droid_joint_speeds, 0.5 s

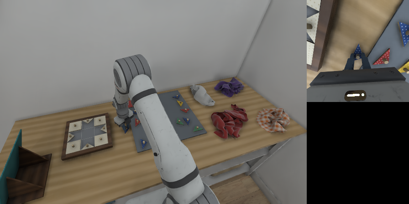R joints -13 50 99 0 31 -18, 598 127 820, 0 0 -100, 52 -85 0, 21. Torso joints 541. Base. Camera 3 126 1577, 70 -21 -68, -29 -96 0

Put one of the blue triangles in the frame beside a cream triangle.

[0.00, -0.01, 0.00, 0.00, 0.00, 0.00, 1.00, 0.000, 0.000, 0.000, 0.000]
